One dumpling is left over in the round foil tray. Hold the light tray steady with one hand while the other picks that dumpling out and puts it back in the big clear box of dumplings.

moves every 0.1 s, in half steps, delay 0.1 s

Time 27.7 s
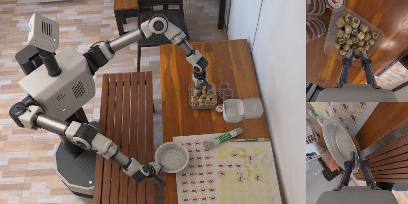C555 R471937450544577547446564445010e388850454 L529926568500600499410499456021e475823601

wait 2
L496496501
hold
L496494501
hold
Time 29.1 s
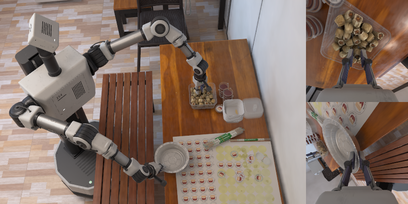C555 R471937450544577547446564445010e388850454 L529934570500600500410500456021e477826599

L496530503
L496518503
hold
hold
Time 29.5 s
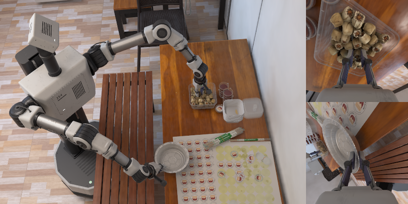C555 R471937450544577547446564445010e388850454 L529940570500600500410500456020e479829596

hold
L496498501500500500508
hold
hold
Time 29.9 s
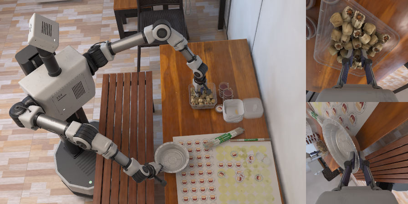C555 R471937450544577547446564445010e388850454 L529940570500600500410500456026e479830596

hold
L496496501
L496486501
L496472501
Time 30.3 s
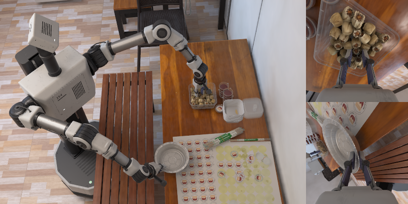C555 R471937450544577547446564445010e388850454 L529939570500600500410500456029e479829596

L494448499
L491428493500504500500
L473422469496516499500
L455432442492528497500
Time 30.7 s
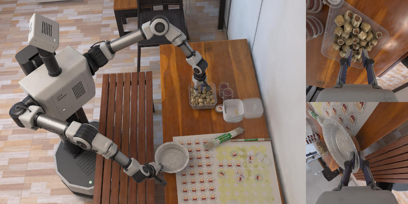C555 R471937450544577547446564445010e388850454 L528929569500600499409500458029e476825600

L443456423488534498500
L436478418486538498500
L434492418486540498500
L434496416485540496500
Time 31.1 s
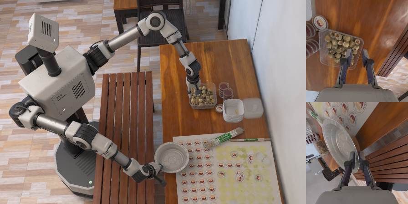C555 R471937450544577547446564446010e388850454 L517921554501600491402500482029e473816600

L434498416485538494500
L432498417485538492500
L431500415484538490500
L431502413484538488500
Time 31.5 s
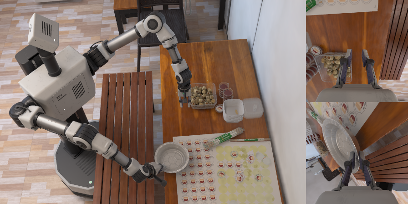C555 R471937450544577547446564445010e388850454 L505921537502598482400504508029e471810591

L431504413484536486500
L434504416486534484500
L442504429488528484500
L452504444490522483500
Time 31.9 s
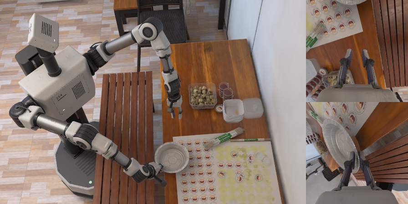C555 R471937450544577547446564445010e388850454 L492922519507596472406516531029e467803573

L457504452490518485500
L455506454490518483500
L453508452491520479500e468498418
L453510452492520473500
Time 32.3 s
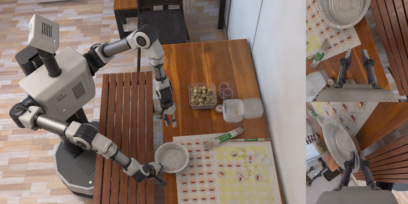C555 R471938450544577547446564445010e389850454 L484923507513593465414528542029e461801558

L455508450496520468500
L452514444495520466500
L453512442495520464500
L454512446493520465500
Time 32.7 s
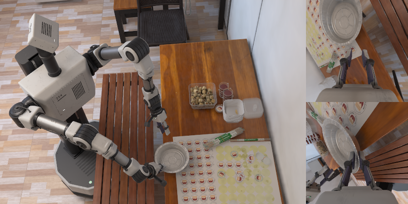C555 R471937450544577547446564445010e389850454 L475925496528587460428547552029e450800536

L459508453494518471500
L466508460495514477500
L473506469495510480500
L479504479496508486500
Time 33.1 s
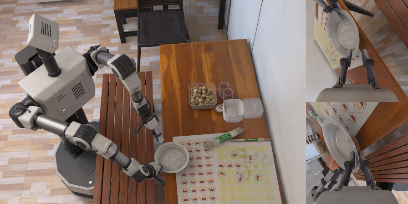C555 R471937450544577547446564445010e389850454 L468927487539579453445561557029e435805517

L486500490497504492500
hold
hold
hold
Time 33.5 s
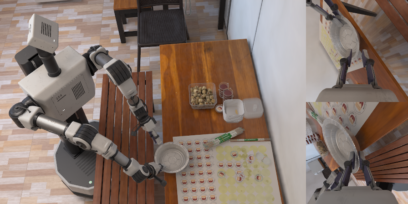C555 R471937450544577547446564445010e389850454 L466927485542576451450564557029e430808511

hold
hold
L500500500
hold
L500500500
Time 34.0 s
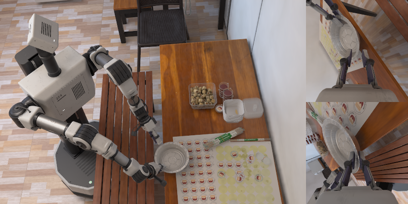C555 R471937450544577547446564445010e389850454 L466927485542576451450564557029e430808511

hold
hold
L501504496
L507512491
L514522484
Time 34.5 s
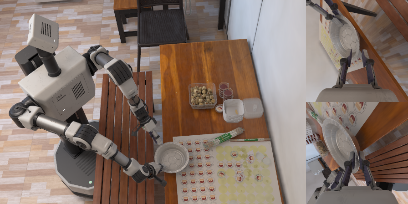C555 R471937450544577547446564445010e389850454 L466928485542576451450564557029e431809511

L519530479
L519532477
L517530479
L512520484
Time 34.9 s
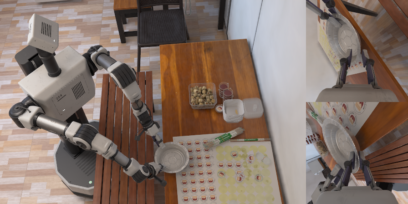C555 R471937450544577547446564445010e389850454 L470934481542577451449564558029e435814510

L507512491
L503504495
hold
hold
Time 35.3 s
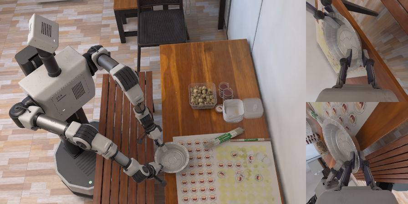C555 R471937450544577547446564445010e389850454 L472937478542576451449564557029e437818510

hold
L496498501500500500481
hold
hold
hold
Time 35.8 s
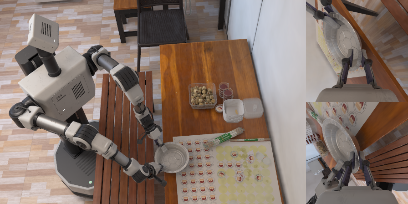C555 R471937450544577547446564446011e389850454 L472937478542577451449564557012e437818509

hold
L500496500500500500500
hold
hold
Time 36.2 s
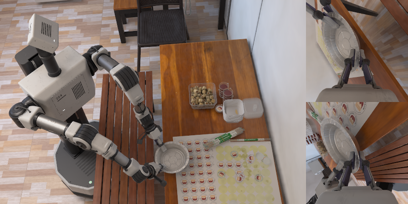C555 R471937450544577547446564446011e389850454 L472937478541577451450564558011e437818510

L498498500
R496498503500500500534
hold
hold
hold
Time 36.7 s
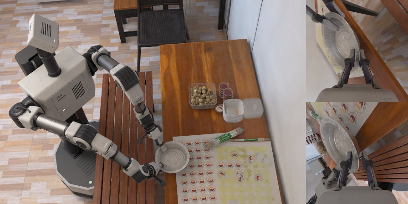C555 R471937450544577547446564446038e389850454 L472937478541577451450564558010e437818510

R496496501
R492490497
R487482492 L498498502
R479468483 L503498506500498500500
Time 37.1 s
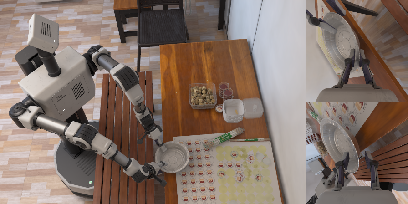C555 R470937450544577547446564446045e388849454 L472937478541577451449564558010e437818510

R472454474 L510498513500492500500
R465440467 L522500527500486500500
R460434461 L534500540500478500500
R460434463 L548500552500472498500
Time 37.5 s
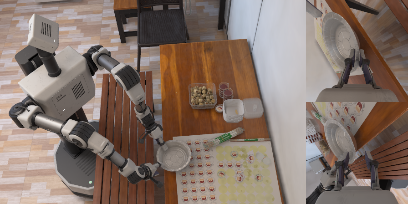C555 R466929444545577546446564446045e386840452 L475937481544577453446564555010e440818511

R463438465 L557500563500466498500
R468446470 L564502570502462500500
R475458477 L567502571502460500500
R482472484 L567502571502460498500
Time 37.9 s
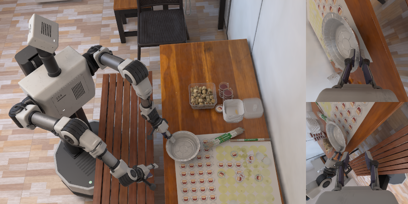C555 R459916437545576546446564446045e381828449 L486938493553577463436564542010e449818519

R489482491 L567500573502460498500
R494490497 L567500571502460498500
L567500571502460498500
R496498501 L562502566502462498500
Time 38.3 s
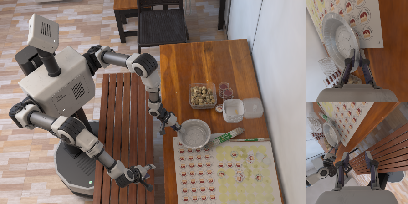C555 R456912435544577547446564446045e380825448 L500939507560577479427564524010e460819530

L555504561502466498500
L545508548500474498500
L537514535500480498500
L525520521502488500500
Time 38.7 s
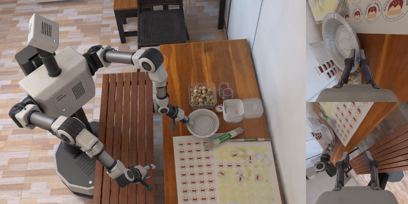C555 R456912435544577547446564446045e380825448 L512940519564577493424564507010e467822539

L516520510
L509516505
L504512501500500498500
hold
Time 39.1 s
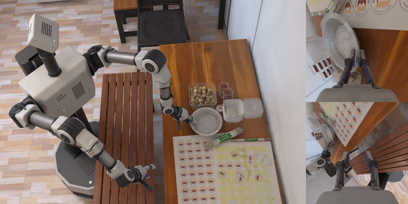C555 R456912435544577547446564446045e380825448 L516945522564577498423564503010e469827541

hold
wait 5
L496496501
hold
hold
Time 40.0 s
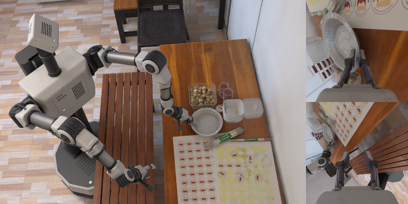C555 R456912435544577547446564446045e380825448 L517946522564577497423564503010e469828540

hold
L498498500500500500517
hold
hold
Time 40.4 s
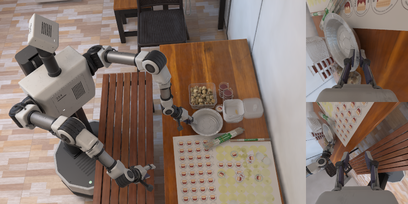C555 R456912435544577547446564446045e380825448 L517946522564577497423564503022e469828540

hold
L494494501
L488488502
L480476501
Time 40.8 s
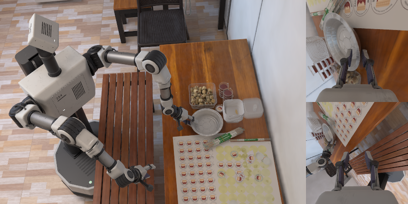C555 R456912435544577547446564446045e380825448 L516945522564577497423564503027e469827540

L468462500
L454446502
L444434502
L442430502
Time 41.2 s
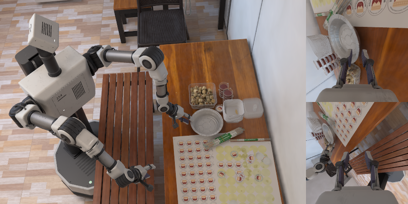C555 R456912435544577547446564446045e380825448 L509937522564577497423564503027e466820540

L444434502
L452444503
L462454501
L472466502
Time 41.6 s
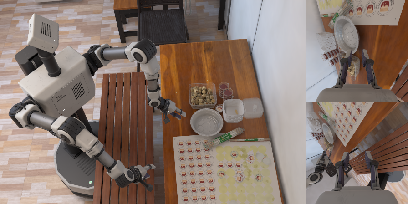C555 R456912435544577547446564446045e380825448 L499925523564576497424564503027e458807540

L482478501
L488488500
L494494501
hold
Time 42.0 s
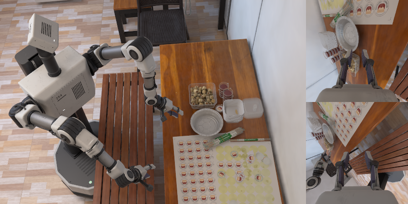C555 R456912435544577547446564446045e380825448 L496921523564577497423564503027e454802540

hold
hold
hold
hold
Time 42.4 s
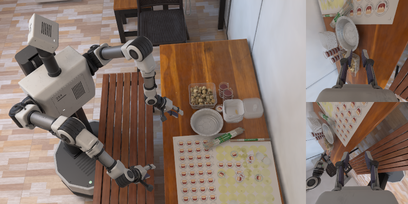C555 R456912435544577547446564446045e380825448 L496921523564577497423564503027e454802540

hold
hold
hold
hold
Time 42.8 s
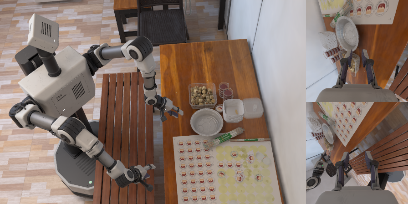C555 R456912435544577547446564446045e380825448 L496921523564577497423564503027e454802540

done
